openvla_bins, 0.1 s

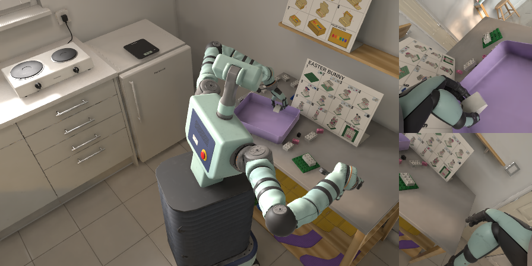R 554 220 1296, 4 72 70, 84 -40 36, 81, tips 13 -10 103, 18 89 104, 3 90 105. L 421 -137 1851, 5 71 70, -86 -33 39, 27, tips 13 -18 104, 18 -58 105, 3 -59 105. Base. Camera 1298, -5 -72 -70

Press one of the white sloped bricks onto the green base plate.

128 128 128 128 128 128 255 128 128 128 128 128 128 128 128 128 128 128 128 128 128 128 40 128 128 128 128 128 128 128 128 128 124 132 123
